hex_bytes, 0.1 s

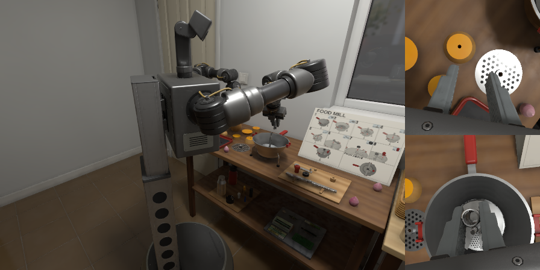R 397 414 1065, 31 86 40, 78 0 -62, 17. L 259 449 1266, 35 93 -14, -37 0 -93, 34. Base. Camera 623, -1 41 91, 100 2 0

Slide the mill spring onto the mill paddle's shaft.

7BF7E57F1800800800ED6800800800800800800AFB800800800
